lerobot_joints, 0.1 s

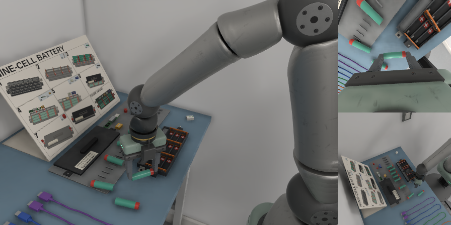R joints -11 15 -12 122 4 43 38, 447 -1 857, 0 0 -100, -67 -74 0, 64. Torso joints 410. Camera 229 458 1379, 27 -80 -54, -93 -37 8
{"j1.pos": -10.9, "j2.pos": 15.2, "j3.pos": -12.3, "j4.pos": 122.2, "j5.pos": 4.4, "j6.pos": 43.0, "j7.pos": 37.7, "grip.pos": 58, "t1.pos": 409.8}

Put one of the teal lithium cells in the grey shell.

{"j1.pos": -2.5, "j2.pos": 15.1, "j3.pos": -10.1, "j4.pos": 120.7, "j5.pos": 3.5, "j6.pos": 44.3, "j7.pos": 12.1, "grip.pos": 49, "t1.pos": 409.8}
